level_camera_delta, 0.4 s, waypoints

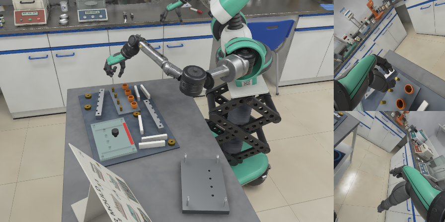R 47 638 1676, 0 100 0, -100 0 2, 96, tips 15 -12 123, 21 106 124, 4 106 125, -13 107 122, -28 104 102. L -230 729 1222, -7 100 1, 99 7 -14, 23, tips 15 -27 124, 24 -65 125, 6 -66 125, -10 -40 66, -21 -39 59. Base. Camera 844, 2 61 79, 100 -3 0

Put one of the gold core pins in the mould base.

R500500500 L482543491500502502502t500501500i500499501m500499500r500500501l500500500 B500500500
